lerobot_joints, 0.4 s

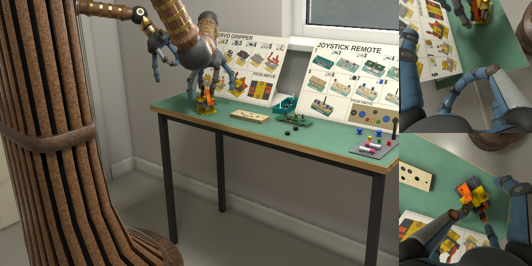R joints 12 25 -53 86 20 -100 -32, 610 17 84, 0 0 -100, 26 96 0, 72, tips 0 3 177, 95 0 179, 0 95 179, -94 0 179. L joints 76 59 -108 94 86 -49 39, 656 286 148, 26 -56 -79, -91 -43 0, 0, tips 0 8 162, 131 0 169, 0 -8 162, -131 0 169. Torso joints 491. Base. Camera -637 -1315 629, 61 70 -37, 74 -67 -6
{"right_j1.pos": 12.2, "right_j2.pos": 24.6, "right_j3.pos": -53.4, "right_j4.pos": 85.8, "right_j5.pos": 19.8, "right_j6.pos": -100.0, "right_j7.pos": -32.4, "right_grip.pos": 37, "right_thumb_x.pos": 0.0, "right_thumb_y.pos": 3.4, "right_thumb_z.pos": 176.7, "right_index_x.pos": 94.8, "right_index_y.pos": 0.5, "right_index_z.pos": 179.4, "right_middle_x.pos": -0.1, "right_middle_y.pos": 94.6, "right_middle_z.pos": 178.7, "right_ring_x.pos": -94.4, "right_ring_y.pos": -0.4, "right_ring_z.pos": 178.5, "left_j1.pos": 75.6, "left_j2.pos": 59.0, "left_j3.pos": -108.1, "left_j4.pos": 94.5, "left_j5.pos": 86.1, "left_j6.pos": -48.8, "left_j7.pos": 38.9, "left_grip.pos": 0, "left_thumb_x.pos": 0.0, "left_thumb_y.pos": 8.1, "left_thumb_z.pos": 162.2, "left_index_x.pos": 131.2, "left_index_y.pos": -0.1, "left_index_z.pos": 168.6, "left_middle_x.pos": -0.2, "left_middle_y.pos": -8.4, "left_middle_z.pos": 162.1, "left_ring_x.pos": -130.9, "left_ring_y.pos": 0.0, "left_ring_z.pos": 168.7, "t1.pos": 491.0, "forward.pos": 0.0, "left.pos": 0.0, "turn_left.pos": 0.0}

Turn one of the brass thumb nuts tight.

{"right_j1.pos": 9.6, "right_j2.pos": 23.2, "right_j3.pos": -48.9, "right_j4.pos": 86.8, "right_j5.pos": 17.5, "right_j6.pos": -101.6, "right_j7.pos": -15.5, "right_grip.pos": 38, "right_thumb_x.pos": 0.0, "right_thumb_y.pos": 0.0, "right_thumb_z.pos": 178.6, "right_index_x.pos": 94.8, "right_index_y.pos": 0.5, "right_index_z.pos": 179.4, "right_middle_x.pos": -0.1, "right_middle_y.pos": 93.8, "right_middle_z.pos": 179.3, "right_ring_x.pos": -94.7, "right_ring_y.pos": -0.4, "right_ring_z.pos": 178.5, "left_j1.pos": 75.7, "left_j2.pos": 59.1, "left_j3.pos": -108.1, "left_j4.pos": 94.7, "left_j5.pos": 86.0, "left_j6.pos": -48.8, "left_j7.pos": 39.0, "left_grip.pos": 0, "left_thumb_x.pos": 0.0, "left_thumb_y.pos": 6.6, "left_thumb_z.pos": 161.1, "left_index_x.pos": 131.3, "left_index_y.pos": -0.1, "left_index_z.pos": 168.5, "left_middle_x.pos": -0.2, "left_middle_y.pos": -5.6, "left_middle_z.pos": 160.5, "left_ring_x.pos": -130.8, "left_ring_y.pos": 0.0, "left_ring_z.pos": 168.7, "t1.pos": 490.7, "forward.pos": 0.0, "left.pos": 0.1, "turn_left.pos": 0.0}
